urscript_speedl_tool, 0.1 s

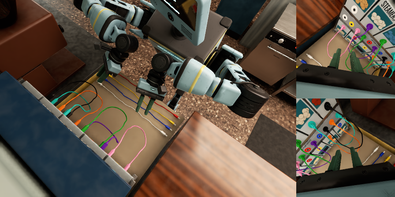R -177 632 416, -61 74 -29, -27 16 95, 28. L 17 616 253, -33 71 -62, -94 -26 21, 28. Base. Camera 899, 6 89 45, 100 -7 0

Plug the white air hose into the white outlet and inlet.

speedl(in_tool([-0.038, 0.150, -0.003, -0.43, 0.10, 0.33]), a=5) # right
rq_move(191) # right
speedl(in_tool([-0.053, -0.154, -0.034, 0.60, 0.14, -0.39]), a=5) # left
rq_move(191) # left
set_base([0.000, 0.000, 0.00])
